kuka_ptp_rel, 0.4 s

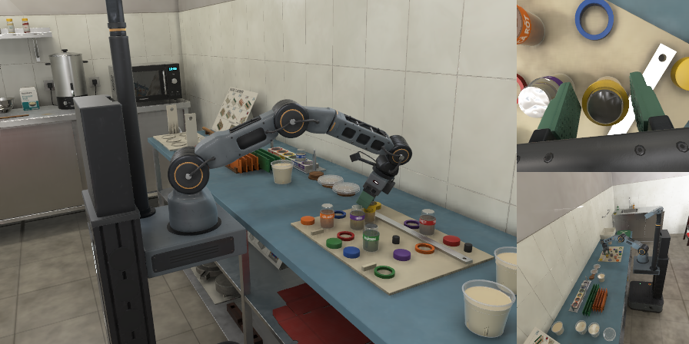R joints 19 59 56 16 87 31, 583 -125 879, -27 38 -89, 81 59 1, 55. Torso joints 466. Base. Camera -267 -1172 1390, 40 87 -30, 90 -43 -4

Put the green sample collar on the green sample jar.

PTP_REL {A1 0.65, A2 -2.36, A3 0.64, A4 -0.05, A5 1.71, A6 0.34}
